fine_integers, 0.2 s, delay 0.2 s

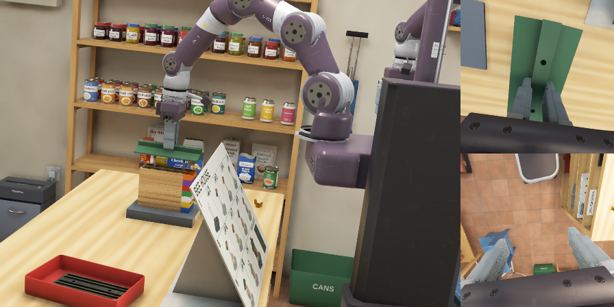R 345 -58 357, 0 0 -100, 0 100 0, 94. L 271 573 214, 0 1 -100, -99 16 0, 21. Base. Camera -1407 432 611, 97 -2 -24, 1 -99 10
34537,-5830,35659,3,-31398,23,9400,27078,57289,21351,-20255,23924,136,2113,0,0,0

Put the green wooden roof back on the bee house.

34518,-5846,35662,2,-31407,5,9400,27010,57094,21018,-20427,23911,114,1172,-3,9,-1
